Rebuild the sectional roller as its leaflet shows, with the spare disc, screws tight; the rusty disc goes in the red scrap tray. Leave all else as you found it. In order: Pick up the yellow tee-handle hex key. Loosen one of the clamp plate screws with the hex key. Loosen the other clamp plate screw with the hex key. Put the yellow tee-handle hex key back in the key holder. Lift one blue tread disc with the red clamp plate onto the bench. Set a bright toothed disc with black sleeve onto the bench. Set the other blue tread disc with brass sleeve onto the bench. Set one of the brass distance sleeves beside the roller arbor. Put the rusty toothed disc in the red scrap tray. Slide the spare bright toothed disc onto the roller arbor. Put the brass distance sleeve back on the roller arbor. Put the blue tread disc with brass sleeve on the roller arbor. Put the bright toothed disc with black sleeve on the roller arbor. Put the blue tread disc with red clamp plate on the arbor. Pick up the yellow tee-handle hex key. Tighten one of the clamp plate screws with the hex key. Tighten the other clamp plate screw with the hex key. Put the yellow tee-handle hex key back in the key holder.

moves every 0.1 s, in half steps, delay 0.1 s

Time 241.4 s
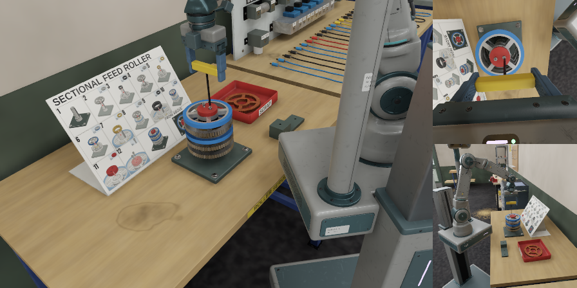C536 R491602464500600500588500452089e565508434

R501500502500390500500
R500500500500390500500
R500500500500390500500
R501500502500390500500
R501500502500390500500
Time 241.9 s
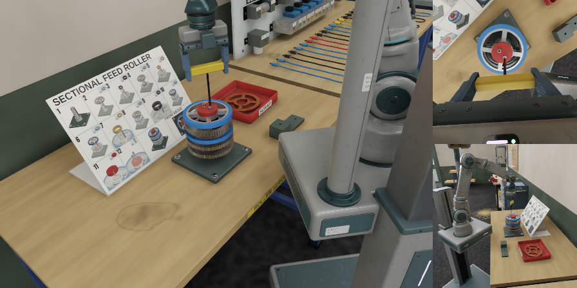C536 R491602464500600500580500560089e566508436

R500500500500390500500
R500500500498388501500
R500498500498388501500
R500498500500390500500
R500500500500390500500
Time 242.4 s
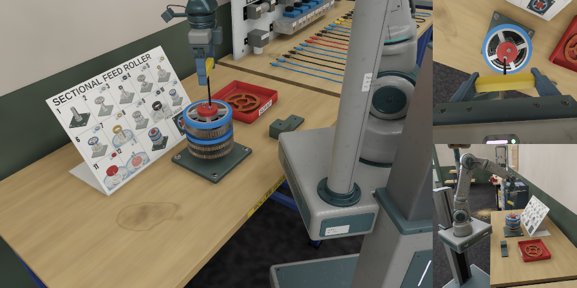C536 R491602465500600500499500600089e567508438

R500500500500390500500
R500502500500390500500e500500500
R500502500500396500500
R499504498500432500500
R501504502500470500500
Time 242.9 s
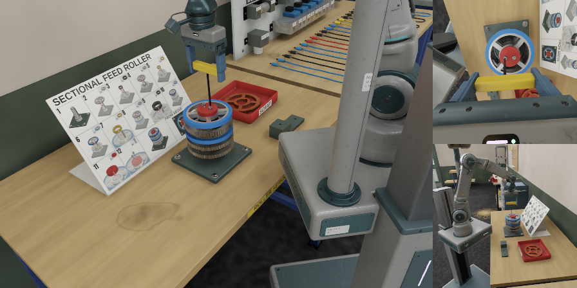C536 R491602464500600500416500554089e567508440

hold
hold
hold
R498502501
R498504501
R498508501
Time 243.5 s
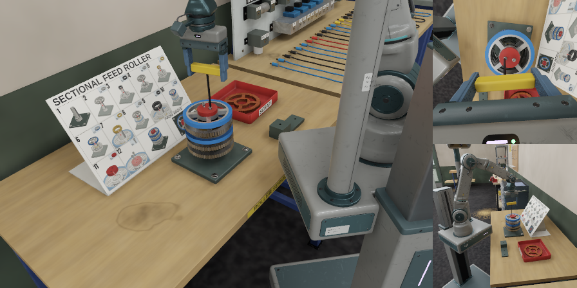C536 R491603465500600500413500549089e566508440

R500512500
hold
R500504500498504501500
R500504500498526501500
R500504500500556500500
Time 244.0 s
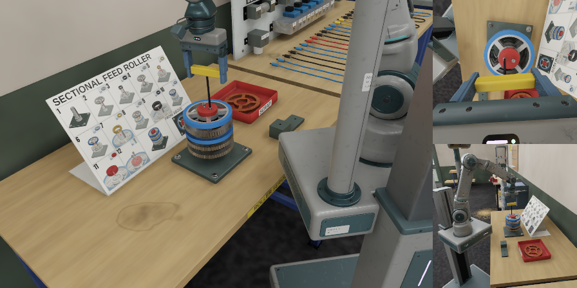C536 R491605465500600500414500552089e566508440

R499504498500584500500
R500504500500602500500
R500504500500612500500
R500504500500614500500
R500504500500612500500
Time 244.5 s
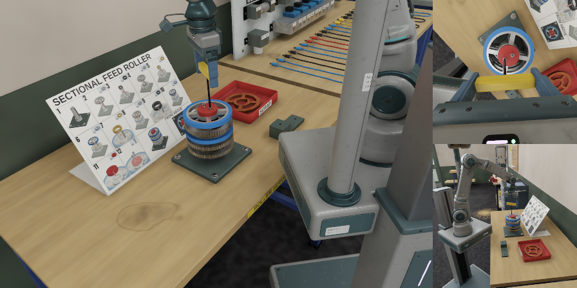C536 R491605465500600500483500599089e565508438

R502504499500612500500
R501504497500614500500
R501504497500614500500
R499504498500614500500
R499504498500614500500
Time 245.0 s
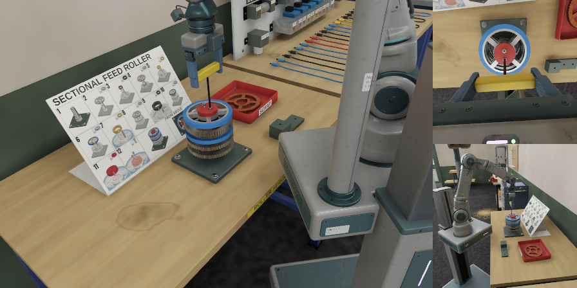C536 R491605465500600500576500565089e565508436

R499504498500614500500
R499504498500608500500e493502485
R499504498500568500500
R499504498500526500500
hold
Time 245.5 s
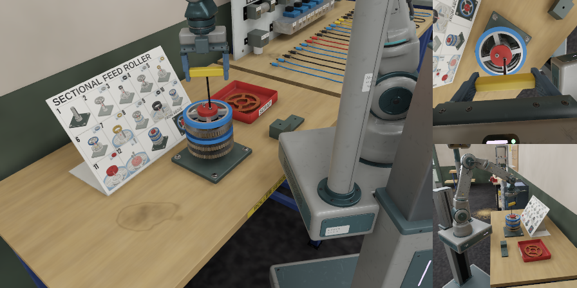C536 R491605465500600501600500491089e564508434

hold
R499504498500516500500
R499504498500526500500
hold
R499504498498508501500
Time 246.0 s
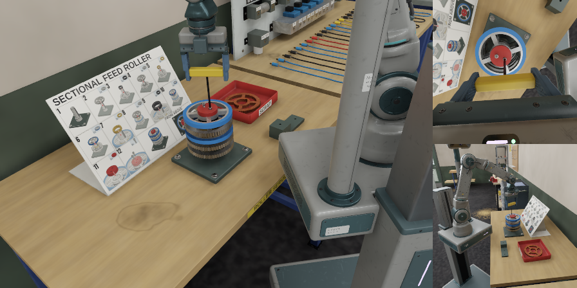C536 R491605465500600501598500480089e564508434

hold
hold
R499504498500512500500
R499504498500518500500
R499504498500514500500
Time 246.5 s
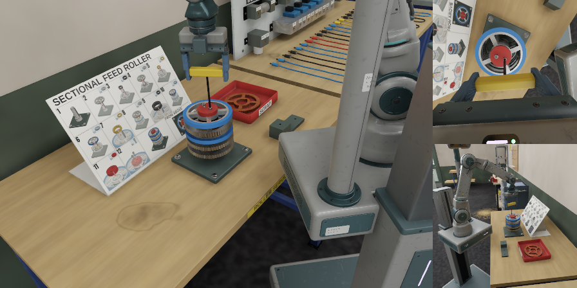C536 R491605465500600501597500475089e564508434

hold
hold
R499504498500504500500
hold
hold
R499504498499512498500
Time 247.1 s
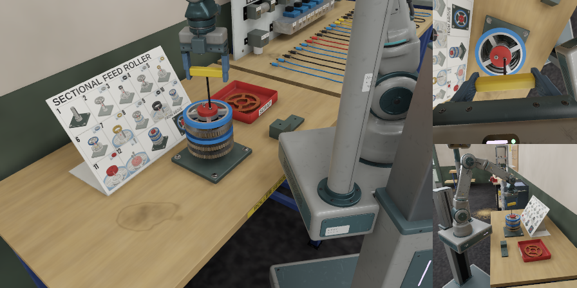C536 R491605465500600500596500472089e564508434

R499504498499518498500
R499504498500514500500
hold
hold
R499504498500512500500
